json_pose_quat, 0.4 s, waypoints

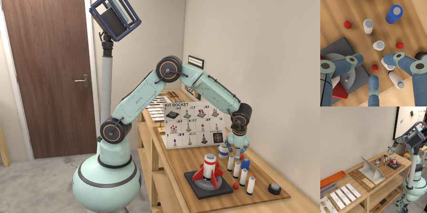R 545 -145 1044, 24 29 -93, 54 -83 -12, 38, tips 0 -27 147, 23 13 147, -24 14 146. Base. Camera -32 -922 1595, 23 91 -34, 97 -23 2
{"arm": {"position": [0.545, -0.145, 1.044], "rotation": [0.108, -0.945, -0.268, -0.156], "gripper": 0.038, "thumb": [0.000, -0.027, 0.147], "index": [0.023, 0.013, 0.147], "middle": [-0.024, 0.014, 0.146]}, "base": [0.000, 0.000, 0.000]}

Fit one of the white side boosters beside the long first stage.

{"arm": {"position": [0.583, -0.123, 1.016], "rotation": [0.139, -0.962, -0.154, -0.176], "index": [0.024, 0.014, 0.147]}}
